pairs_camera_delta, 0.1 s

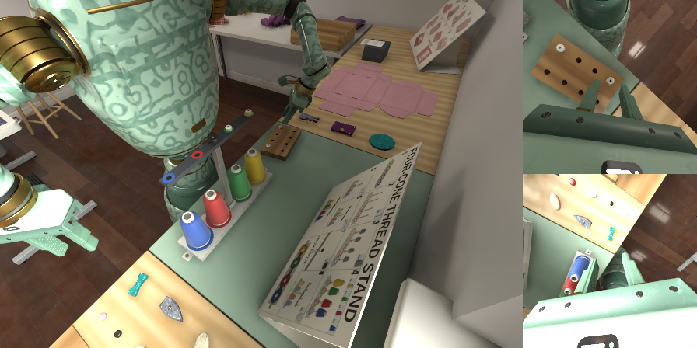R -320 123 400, 8 65 76, -99 16 -3, 42. L 93 -216 888, -40 58 72, 8 -75 65, 36. Base. Camera 604, -6 -66 -75

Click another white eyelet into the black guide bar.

R: position x=+0 y=+1 z=+0 | L: position x=-3 y=+5 z=+9 rotation rx=+0.1 ry=-0.6 rz=-0.3
